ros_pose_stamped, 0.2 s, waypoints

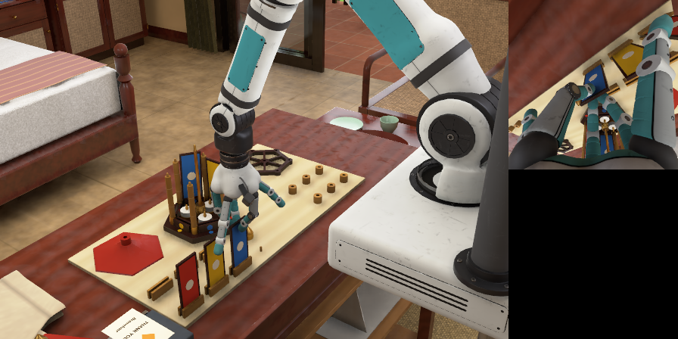R 491 17 132, 0 0 -100, 100 1 0, 5, tips 0 -9 147, 105 -34 136, 6 8 148, -7 9 147, -107 -35 134. Base. Camera -240 844 875, 56 -68 -49, -78 -62 -4
pose: {position: {x: 0.4912, y: 0.0170, z: 0.1318}, orientation: {x: -0.705, y: -0.709, z: -0.002, w: 0.001}}
gripper: {position: 0.0049}
thumb: {thumb_x: 0.0000, thumb_y: -0.0092, thumb_z: 0.1473}
index: {index_x: 0.1053, index_y: -0.0343, index_z: 0.1358}
middle: {middle_x: 0.0061, middle_y: 0.0084, middle_z: 0.1479}
ring: {ring_x: -0.0074, ring_y: 0.0091, ring_z: 0.1470}
little: {little_x: -0.1067, little_y: -0.0348, little_z: 0.1341}
base: {forward: 0.0000, left: 0.0000, turn_left: 0.000}

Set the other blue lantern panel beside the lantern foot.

pose: {position: {x: 0.4919, y: 0.0168, z: 0.1353}, orientation: {x: -0.705, y: -0.709, z: -0.002, w: 0.001}}
gripper: {position: 0.0000}
thumb: {thumb_x: 0.0000, thumb_y: -0.0053, thumb_z: 0.1458}
index: {index_x: 0.1090, index_y: -0.0356, index_z: 0.1329}
middle: {middle_x: 0.0033, middle_y: 0.0044, middle_z: 0.1456}
ring: {ring_x: -0.0054, ring_y: 0.0072, ring_z: 0.1456}
little: {little_x: -0.1063, little_y: -0.0343, little_z: 0.1347}
